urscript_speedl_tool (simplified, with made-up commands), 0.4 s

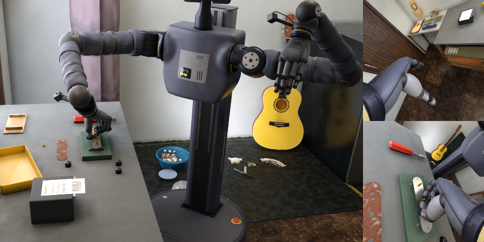R -265 702 1412, 1 100 -1, 41 0 91, 6, tips 17 32 107, 18 62 108, 6 43 74, -10 40 66, -21 39 59. L 325 394 1216, 0 100 0, 45 0 89, 96, tips 15 12 123, 21 -106 124, 4 -106 125, -13 -107 122, -28 -104 102. Camera 740, 2 40 92, 100 -6 0

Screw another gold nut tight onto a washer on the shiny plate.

right: speedl(in_tool([0.002, 0.000, -0.001, -0.01, 0.00, -1.61]), a=5)
right: rq_move(239)
right: set_thumb([0.000, 0.000, 0.000])
right: set_index([0.000, 0.000, 0.000])
right: set_middle([0.000, 0.000, 0.000])
right: set_ring([0.000, 0.000, 0.000])
right: set_little([0.000, 0.000, 0.000])
left: speedl(in_tool([0.000, 0.000, 0.000, 0.00, 0.00, 0.00]), a=5)
left: rq_move(0)
left: set_thumb([0.000, 0.000, 0.000])
left: set_index([0.000, 0.000, 0.000])
left: set_middle([0.000, 0.000, 0.000])
left: set_ring([0.000, 0.000, 0.000])
left: set_little([0.000, 0.000, 0.000])
